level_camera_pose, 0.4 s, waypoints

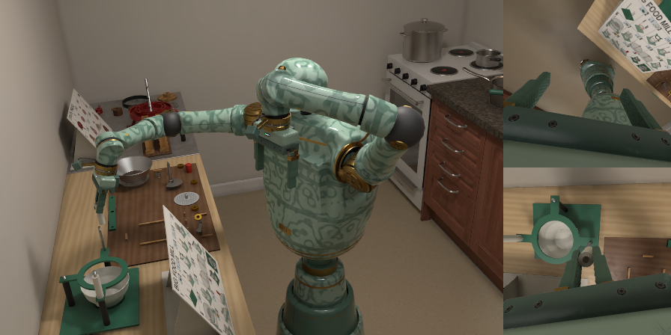R -539 887 1459, -30 94 -17, -44 2 90, 18. L 17 623 1136, -5 100 -4, -60 0 80, 110. Base. Camera 1168, -3 47 88, 100 6 0
R365722615470594483456502590018 L504656534495600496440500580110 B500500500

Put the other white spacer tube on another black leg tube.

R362723614471594481457505590000
